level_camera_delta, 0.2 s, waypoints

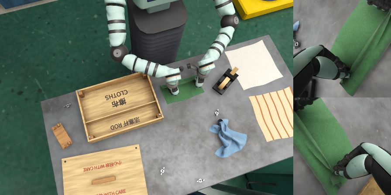R 153 1209 447, -23 89 40, 45 46 -77, 0, tips 11 33 105, 18 38 104, 3 40 106. L 298 1210 499, -5 88 46, -9 -47 88, 0, tips 12 -33 106, 17 -43 106, 3 -41 106. Base. Camera 2091, 1 95 31, 100 -1 0

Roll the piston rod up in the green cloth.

R501504497500500500500t506536479i496479487m502486491 L501503498500500500500t501485495i500508497m501504498 B500500500
